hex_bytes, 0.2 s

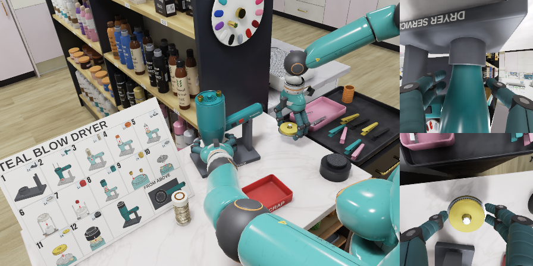R 240 684 899, -1 100 1, 54 1 -84, 65, tips 0 -42 146, 12 40 146, -12 40 146. L -11 650 814, -9 34 94, -100 0 -9, 74, tips 0 46 145, 12 -45 146, -12 -46 147. Base. Camera 735, -5 60 80, 100 8 0

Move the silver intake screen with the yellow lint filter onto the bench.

8048028D97FF7F78CF9A080080080080080080080080080080080080080080080068D800800800800800800800800800800800800
